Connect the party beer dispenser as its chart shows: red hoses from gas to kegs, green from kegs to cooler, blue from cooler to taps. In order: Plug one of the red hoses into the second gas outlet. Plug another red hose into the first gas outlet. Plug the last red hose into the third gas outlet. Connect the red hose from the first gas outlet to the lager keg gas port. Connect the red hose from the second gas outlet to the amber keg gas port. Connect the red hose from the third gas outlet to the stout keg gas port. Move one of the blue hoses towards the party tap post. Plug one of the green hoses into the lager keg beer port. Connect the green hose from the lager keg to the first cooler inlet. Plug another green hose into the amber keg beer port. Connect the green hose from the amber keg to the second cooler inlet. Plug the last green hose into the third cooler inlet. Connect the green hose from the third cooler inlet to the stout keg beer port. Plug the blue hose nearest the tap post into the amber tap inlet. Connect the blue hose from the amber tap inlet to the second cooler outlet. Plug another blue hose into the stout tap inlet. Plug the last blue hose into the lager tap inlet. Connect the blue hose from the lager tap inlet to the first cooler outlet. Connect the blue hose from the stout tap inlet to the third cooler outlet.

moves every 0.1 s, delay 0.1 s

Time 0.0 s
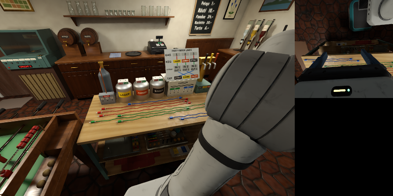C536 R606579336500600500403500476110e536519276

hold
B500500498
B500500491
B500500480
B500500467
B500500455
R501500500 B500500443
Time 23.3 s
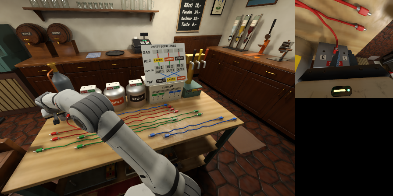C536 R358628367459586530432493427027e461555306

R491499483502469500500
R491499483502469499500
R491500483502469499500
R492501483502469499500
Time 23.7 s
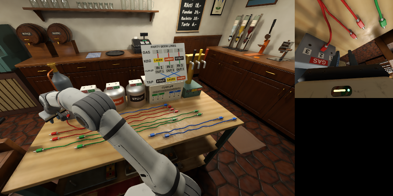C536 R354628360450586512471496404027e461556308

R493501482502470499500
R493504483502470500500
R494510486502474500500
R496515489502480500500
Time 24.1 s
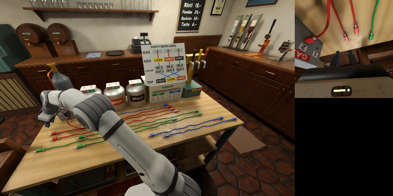C536 R351630353450586492514499401027e458562311

R498513493501488500500
R499508497
R500504500
hold
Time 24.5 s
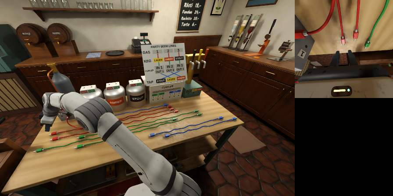C536 R350634350452586486529500404027e456565312

hold
hold
R501504500
R501509500500501499500
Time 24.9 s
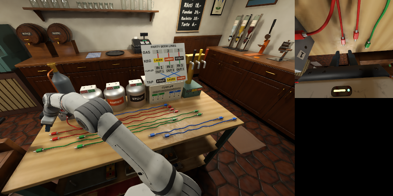C536 R350635350452586486528500404027e456565312

R501516500500502499500
R501522500500502500500
R501522500
R501519501
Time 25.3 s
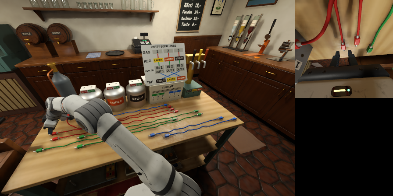C536 R350643350452587487526500403027e455567313

R500515501
R500512500
R500508499
R500504499
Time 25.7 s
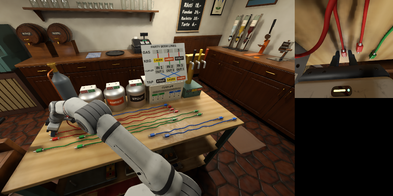C536 R350648350452587487526500403027e454568313

R500503500
hold
R500503500500500499473
hold
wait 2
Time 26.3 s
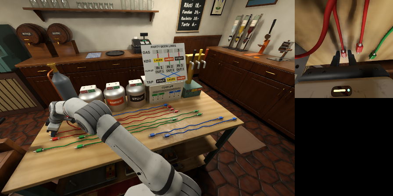C536 R350648350452587487526500403016e454569313

hold
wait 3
R500499500
R500494500500501500500
R500482501500504500500
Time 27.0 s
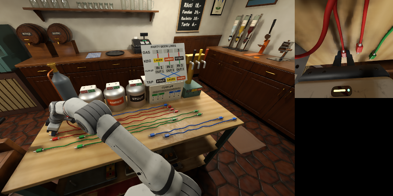C536 R350648350452587487526500403015e455568313

R500472501499508501500
R500474502498517502500
R500482504496526502500
R501487506496529502500
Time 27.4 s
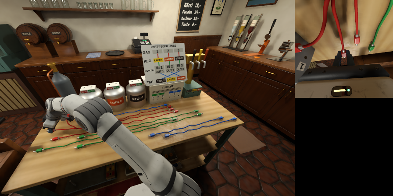C536 R350639351449586494507498400015e458561310

R502488508496530502500
R503489509496530502500
R504491510496531503500
R505495511496531503500
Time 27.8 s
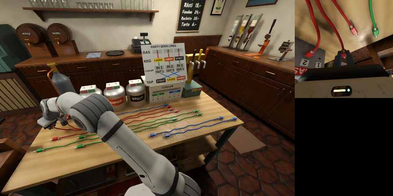C536 R351634355448584512464491407015e460556306

R506499511496530502500
R505504511496530502500
R504508509496531502500
R502508509496531502500
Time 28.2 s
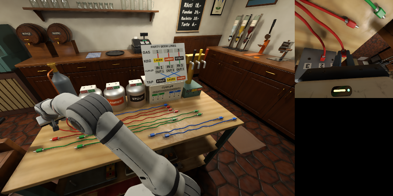C536 R353634359453584528432486428015e460555304

R500506511496530502500
R499505515497526502500
R498503517498520502500
R497501513499511501500
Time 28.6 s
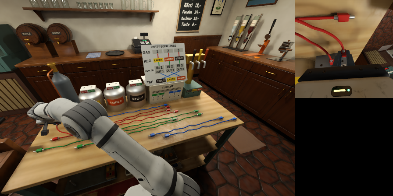C536 R354637365467585542408480467015e454562304

R498501508499504501500
R499500504
hold
hold
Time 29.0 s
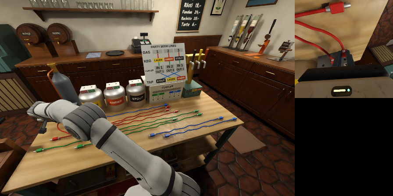C536 R353637368468585543406479473015e453564305

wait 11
R499500502
R499500504
R499500505
R499500504
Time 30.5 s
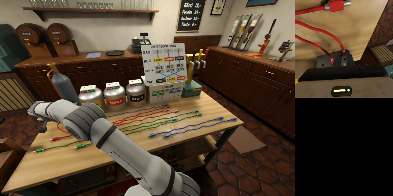C536 R352638369468585543406479473015e452565305

R498500504500500499500
R498500505
R499500505
R499499504
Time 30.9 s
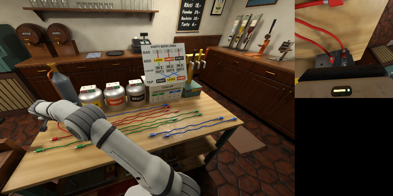C536 R352638371469585543406480473015e451568307

R499499504
R499500504
R498500505
R498499505
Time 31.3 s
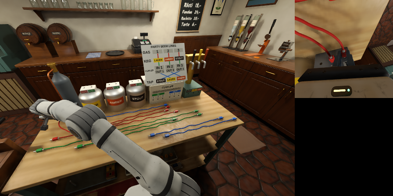C536 R351638373469585543406480473015e451569308

R498500505
R499499506
R498499507
R498499508
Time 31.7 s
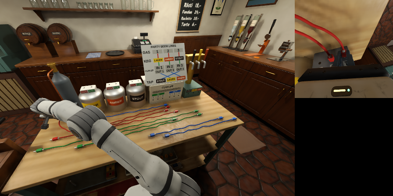C536 R351638375469585542406480473015e450572309

R498499507
R498499509
R497499510
R497499510
